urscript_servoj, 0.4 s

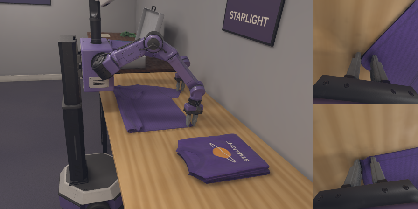R joints 129 16 -10 86 9 -51 -92, 524 -403 814, -5 -1 -100, -100 1 5, 26. L joints 91 -1 54 28 96 93 -94, 658 105 814, -4 0 -100, -100 1 4, 27. Torso joints 688. Base. Camera -51 -1514 1494, 28 86 -42, 96 -28 6
servoj([2.2512, 0.2802, -0.1775, 1.5083, 0.1531, -0.8827, -1.6021]) # right
rq_move(183) # right
servoj([1.5897, -0.0205, 0.9461, 0.4872, 1.6831, 1.6157, -1.6384]) # left
rq_move(183) # left
set_torso([0.688])
set_base([0.000, 0.000, 0.0000])

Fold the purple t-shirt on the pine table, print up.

servoj([2.2524, 0.2827, -0.1794, 1.5208, 0.1488, -0.8695, -1.6084]) # right
rq_move(200) # right
servoj([1.6016, 0.0016, 0.9498, 0.5401, 1.6823, 1.5931, -1.6058]) # left
rq_move(200) # left
set_base([0.000, 0.000, -0.0002])
